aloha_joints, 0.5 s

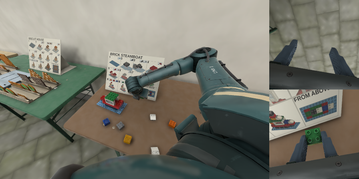R joints 98 56 -116 122 56 -94 -51, 427 -329 843, 27 -51 -82, -86 -50 2, 31. L joints 85 79 -83 127 -89 92 112, 344 318 895, 0 -1 -100, -89 45 -1, 72. Torso joints 319. Base. Head -34 40. Camera 99 -48 1257, 63 -43 -64, -56 -83 0
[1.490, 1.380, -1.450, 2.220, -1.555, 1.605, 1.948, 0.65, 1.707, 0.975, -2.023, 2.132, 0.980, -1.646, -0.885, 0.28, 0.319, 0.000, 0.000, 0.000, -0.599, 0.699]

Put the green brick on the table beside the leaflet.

[1.490, 1.380, -1.450, 2.221, -1.556, 1.605, 1.948, 0.65, 1.757, 1.308, -2.132, 2.353, 0.622, -1.196, -1.567, 0.21, 0.319, 0.000, 0.000, 0.000, -0.599, 0.699]
